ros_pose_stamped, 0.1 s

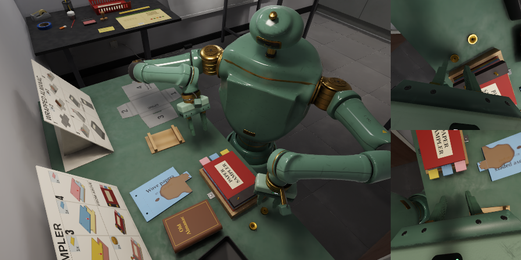R 394 -146 119, 22 36 -91, 86 -50 2, 44. L 521 174 64, 1 0 -100, 25 -97 1, 38. Base. Camera 926 138 773, -59 -33 -74, -49 87 0
right_pose: {position: {x: 0.3938, y: -0.1463, z: 0.1190}, orientation: {x: -0.846, y: -0.488, z: -0.191, w: 0.100}}
right_gripper: {position: 0.0442}
left_pose: {position: {x: 0.5212, y: 0.1744, z: 0.0641}, orientation: {x: 0.992, y: 0.128, z: 0.002, w: 0.002}}
left_gripper: {position: 0.0380}
base: {forward: 0.0000, left: 0.0000, turn_left: 0.000}

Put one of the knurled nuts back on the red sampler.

right_pose: {position: {x: 0.3939, y: -0.1461, z: 0.1190}, orientation: {x: -0.846, y: -0.488, z: -0.190, w: 0.099}}
left_pose: {position: {x: 0.5212, y: 0.1755, z: 0.0395}, orientation: {x: 0.969, y: 0.248, z: -0.001, w: -0.001}}
